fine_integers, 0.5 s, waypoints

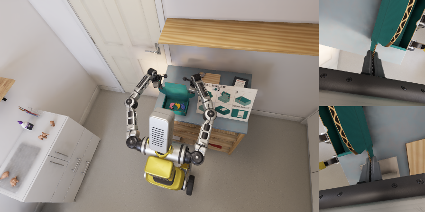R 590 -74 188, 1 19 -98, 100 -5 0, 2. L 590 187 188, 1 -19 -98, -100 -6 0, 2. Base. Camera -209 -257 1506, 41 27 -87, 27 -95 -17
58995,-7378,18782,-21773,-20633,-2077,183,58976,18726,18835,21829,-20577,2110,183,0,0,0

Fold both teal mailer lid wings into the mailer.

57868,-7078,18782,-25351,-16613,-2414,44,57823,18394,18835,25258,-16634,2402,35,-8,-3,3
